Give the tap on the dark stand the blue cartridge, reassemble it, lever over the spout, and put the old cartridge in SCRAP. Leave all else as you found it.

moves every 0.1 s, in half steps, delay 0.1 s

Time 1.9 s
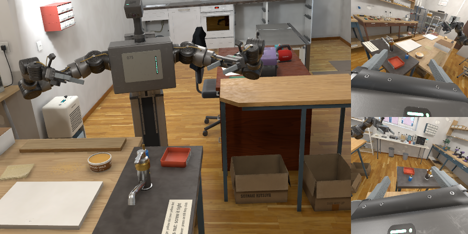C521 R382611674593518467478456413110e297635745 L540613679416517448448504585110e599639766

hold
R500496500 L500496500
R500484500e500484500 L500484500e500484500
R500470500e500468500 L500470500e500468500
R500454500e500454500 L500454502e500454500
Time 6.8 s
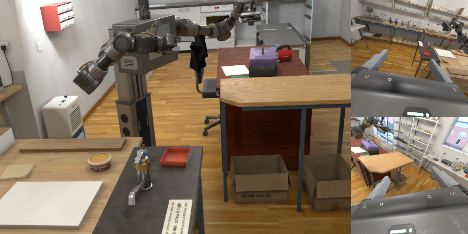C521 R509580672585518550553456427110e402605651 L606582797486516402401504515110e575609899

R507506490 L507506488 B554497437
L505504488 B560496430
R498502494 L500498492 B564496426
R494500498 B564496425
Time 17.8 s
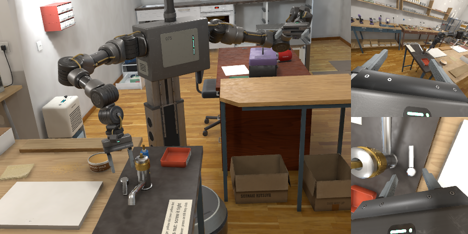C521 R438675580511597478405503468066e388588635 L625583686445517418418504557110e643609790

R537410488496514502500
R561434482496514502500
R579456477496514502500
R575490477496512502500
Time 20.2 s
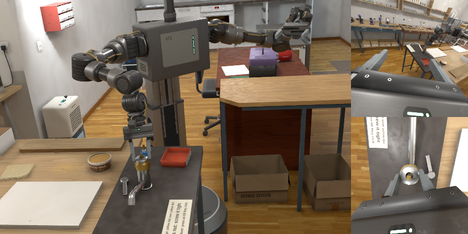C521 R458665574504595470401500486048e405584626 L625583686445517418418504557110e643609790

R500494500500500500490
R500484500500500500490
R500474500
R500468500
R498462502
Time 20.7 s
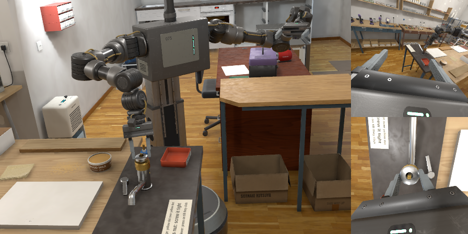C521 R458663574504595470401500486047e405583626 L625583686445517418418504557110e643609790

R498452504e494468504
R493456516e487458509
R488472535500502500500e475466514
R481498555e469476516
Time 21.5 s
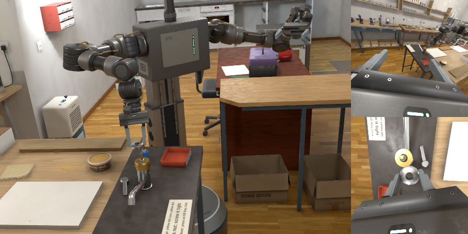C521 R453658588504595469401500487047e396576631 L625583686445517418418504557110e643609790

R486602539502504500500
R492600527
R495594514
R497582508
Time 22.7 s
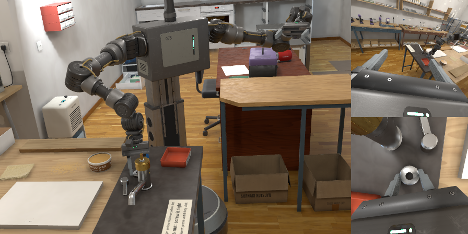C521 R449694598503595470400500490047e396595630 L625583686445517418418504557110e643609790

R500504500500500500524
hold
hold
hold
R504504500500500498500
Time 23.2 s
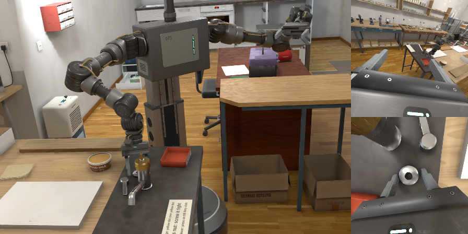C521 R449694598503595470400500491068e396595631 L624583686445517418418504557110e643609790

hold
R504492500500502500500
R502472500502506498500
R500448498504516498500
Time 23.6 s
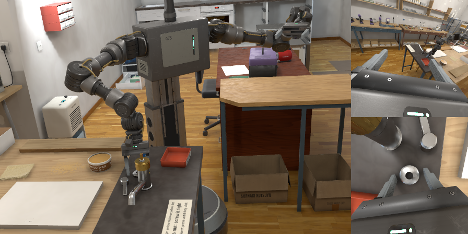C521 R449693598503595470400500491071e396595631 L625583686445517418418504557110e643609790

R500432498508526496500
R502424496510534495500
R501424492510538497500
R505426488510538497500
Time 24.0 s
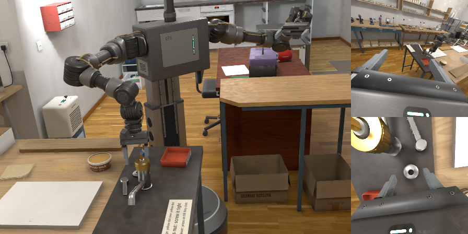C521 R449680597501597475401503510071e396589630 L625583686445517418418504557110e643609790

R507428482512538495500e521458491
R506432476512536495500e527444490
R510434469510536495500e535434490
R512440463510536495500e541442489
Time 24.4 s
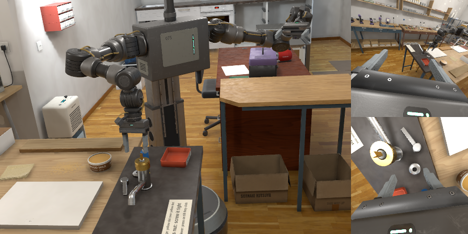C521 R450666593498598483407504536071e399580629 L624583686445517418418504557110e643609790

R517444455510538495500e547446489
R519454447510538495500e555460487
R520466443510536497500e567470484
R519486445510532497500e569484484
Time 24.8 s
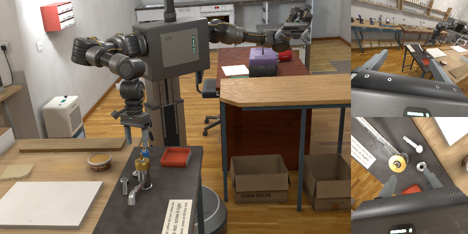C521 R454655584498599490420504560071e409569627 L625583686445517418418504557110e643609790

R517512451508530496500e561504484
R512540465508532496500
R507560480510534495500
R503568490508528498500
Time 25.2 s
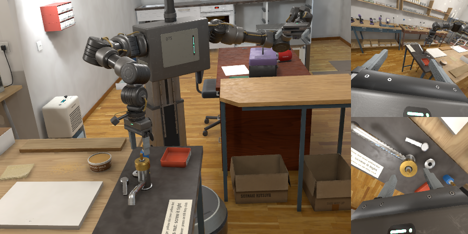C521 R457659575499600498436501577071e421570623 L625583686445517418418504557110e643609790

R502566498504518498500
R500552502
R500536500
R500522500
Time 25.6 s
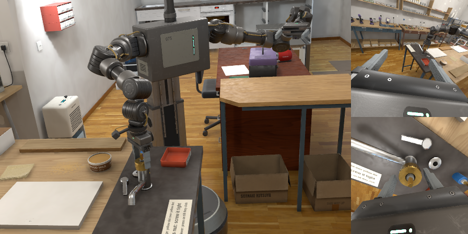C521 R458671574500600501445500583071e425579622 L625583686445517418418504557110e643609790

R500510500
hold
hold
hold
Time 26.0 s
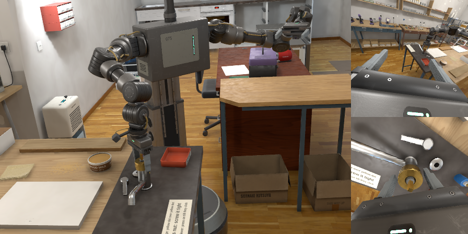C521 R458673574500600500445500583071e426581621 L625583686445517418418504557110e643609790

R500500500500500500460
R500500500500500500460
R500500500500500500460
R500500502500500500460
R502498498500500500490
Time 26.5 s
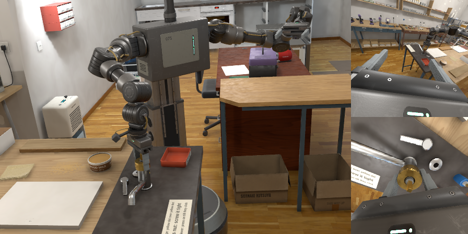C521 R457673574500600501445500583055e425581621 L625583686445517418418504557110e643609790

R502498498500500500490
R502498498500492500490
R502498498500476500500
R502498498500448500500
R502498498500418500500
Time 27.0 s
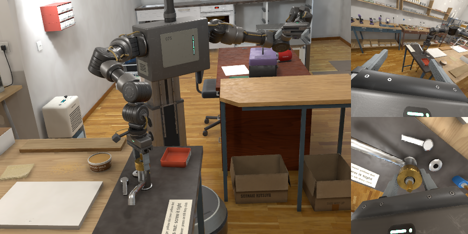C521 R457673574500600501439500579055e426580621 L625583686445517418418504557110e643609790

R502498498500396500500e504492500
R502500498500388500500e498500498
R502500498500384500500
R500500498500386498500e498500500
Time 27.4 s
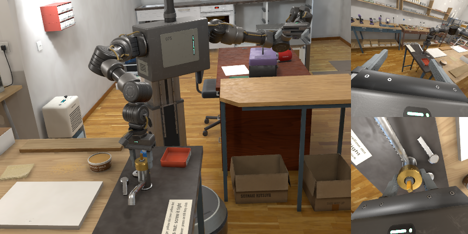C521 R458673574500600501403500525055e426579621 L625583686445517418418504557110e643609790

R500500498500386498500
R500500498500388498500e494502500
R500500498500386498500e496502500
R500500498500386498500e496502500
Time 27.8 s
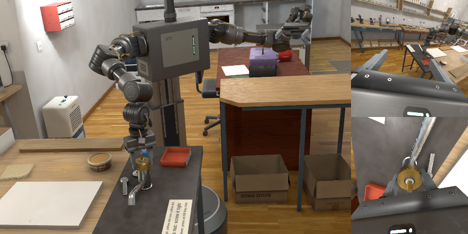C521 R458673574500600501414500449055e427579621 L625583686445517418418504557110e643609790

R500500498500386498500e496502500
R500500498500384498500
R498500498500386498500e494500500
R498500498500386498500
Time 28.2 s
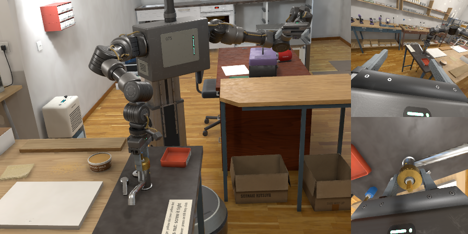C521 R458673575499600500477500403055e427579621 L625583686445517418418504557110e643609790

R498500496502386498500
R498500496502384498500
R498500496502410498500
R498500496502454500500
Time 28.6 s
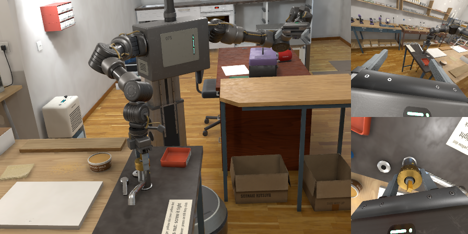C521 R458673575500600500554500416055e427577622 L625583687445516418418504557110e643609790

hold
hold
hold
R498500496500500500510
hold
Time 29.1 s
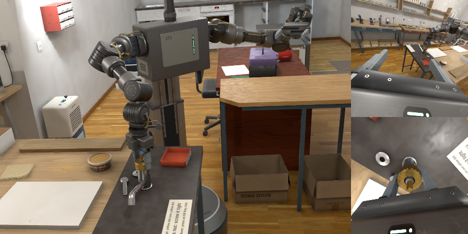C521 R458673575500600500571500429055e427575622 L625583686445517418418504557110e643609790

R498500496500502500500
hold
R500500500500510500500
R500498500500524500500
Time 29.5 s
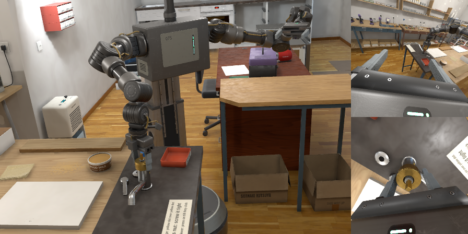C521 R458673574500600500570500429065e428575622 L625583686445517418418504557110e643609790

R500500500500552500500
R498500500500584500500
R498502500500608500500
R500500500500614500500
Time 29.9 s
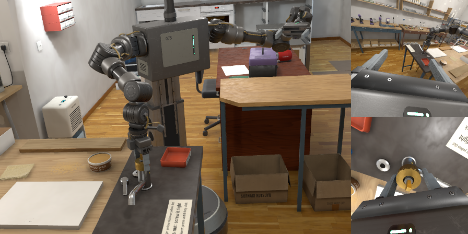C521 R458673574500600500542500409065e427577621 L625583686445517418418504557110e643609790

R500500502500616500500
R500498500500614500500
R500500500500616500500
R500500500500616500500
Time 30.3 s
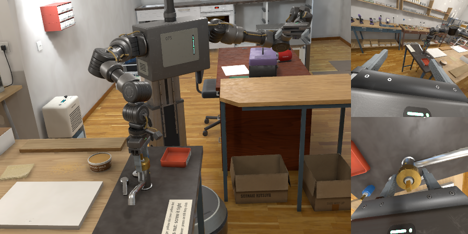C521 R458673574500600500464500407065e425582621 L625583686445517418418504557110e643609790

R500500502500616500500e498504500
R500500500500618500500 Le500500502
R500500500500616500500e500500500
R498502502502616500500
